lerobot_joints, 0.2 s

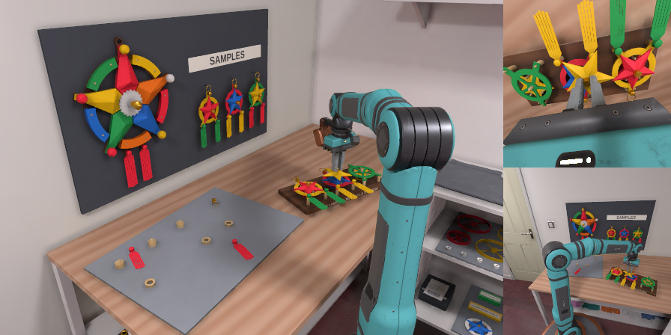R joints 66 -2 107 1 75 -33, 292 -519 111, 1 1 -100, 56 83 1, 13. Camera 85 719 708, 36 -82 -44, -92 -39 -1
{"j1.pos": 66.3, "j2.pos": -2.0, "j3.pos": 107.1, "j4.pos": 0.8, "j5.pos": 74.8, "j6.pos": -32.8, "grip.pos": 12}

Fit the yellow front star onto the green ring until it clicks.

{"j1.pos": 71.0, "j2.pos": 1.9, "j3.pos": 102.9, "j4.pos": 0.3, "j5.pos": 74.9, "j6.pos": -35.3, "grip.pos": 7}
